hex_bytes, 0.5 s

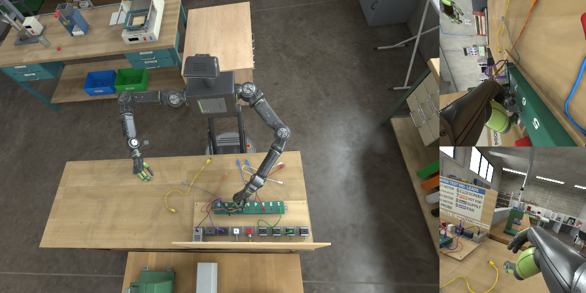R -606 1268 456, 44 79 -43, -2 -47 -88, 24, tips 15 27 124, 24 66 125, 6 67 125, -10 40 66, -21 39 59. L -89 1429 284, -3 70 -71, 100 -4 -7, 9, tips 10 -32 123, 15 -67 126, 7 -45 63, -10 -42 56, -22 -42 51. Base. Camera 1492, -13 89 44, 99 15 0

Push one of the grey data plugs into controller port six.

7FA8007FE800800800BED8008008008008008008008008008008008008008008007587D676C7E9A4B76AE1C82281080A8028288008017F6846802806839804806818800800800
